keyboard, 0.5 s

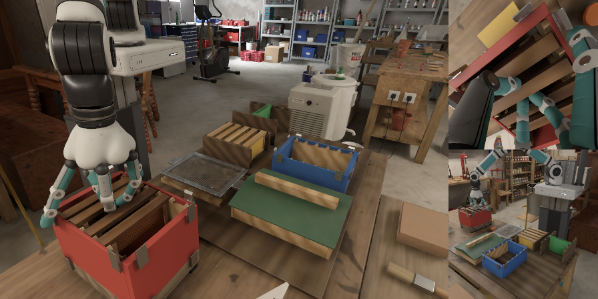R -201 308 387, -3 100 -1, 84 2 -55, 18, tips 0 -19 146, 88 -29 145, 10 12 147, -10 13 146, -94 -30 144. Base. Camera 467, 0 47 88, 100 -1 0

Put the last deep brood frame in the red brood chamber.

> d1 r6 z2 thumb 0 -12 6 middle 1 9 3 ring 0 7 3
